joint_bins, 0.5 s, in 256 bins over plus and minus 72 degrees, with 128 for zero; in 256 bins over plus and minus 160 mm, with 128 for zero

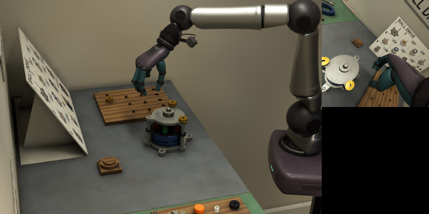R joints -20 11 -27 86 33 58 -50, 556 51 136, 0 0 -100, 84 54 0, 35, tips 15 22 124, 24 71 125, 7 72 125, -10 40 66, -21 39 60. Torso joints 494. Base. Camera 454 1466 844, 4 -88 -48, -100 -6 3

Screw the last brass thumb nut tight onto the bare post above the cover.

154 158 130 96 146 142 111 93 128 128 128 128 128 128 128 128 128 128 128 128 128 128 128 128 128 128 128
